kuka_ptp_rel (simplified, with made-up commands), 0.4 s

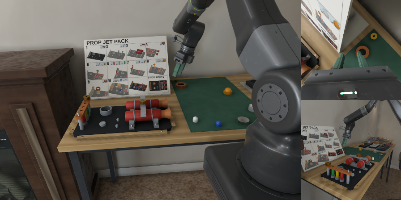R joints -6 53 66 21 50 -53, 692 71 893, 16 30 -94, 74 -67 -9, 40. Torso joints 470. Camera -235 312 1229, 89 -9 -45, -13 -99 -4

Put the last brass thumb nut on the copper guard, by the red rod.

PTP_REL {A1 3.63, A2 10.42, A3 -18.29, A4 2.63, A5 7.14, A6 -13.70}
